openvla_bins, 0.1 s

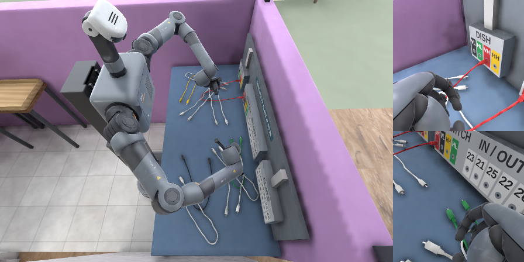R 170 114 1019, -29 33 90, 80 -42 42, 8, tips 17 29 107, 25 64 109, 6 44 75, -13 40 67. L 138 -257 1156, 43 58 69, -12 79 -60, 6, tips 18 -31 107, 25 -62 109, 6 -44 75, -13 -40 67. Base. Camera 984, -4 -53 -85

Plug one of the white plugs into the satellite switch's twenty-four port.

131 130 131 132 132 131 22 128 128 128 128 128 128 128 128 128 128 128 128 128 128 128 128 128 128 15 128 128 128 128 128 128 128 128 128 128 128 128 128 128 128
